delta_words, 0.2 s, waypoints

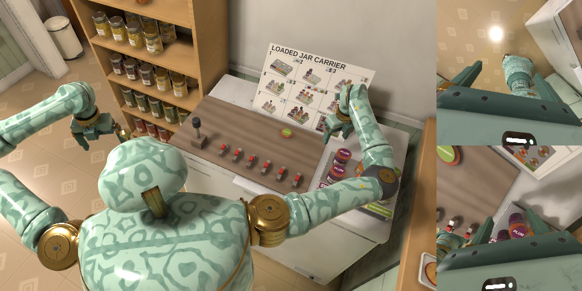R 400 846 651, 1 100 -1, 96 -1 28, 70. L -398 720 552, 0 100 0, 99 0 10, 110. Base. Camera 968, -3 80 60, 100 4 0

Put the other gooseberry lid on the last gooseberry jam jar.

R left 42 down 16 away 32 tipaway 0 L right 0 B500500500
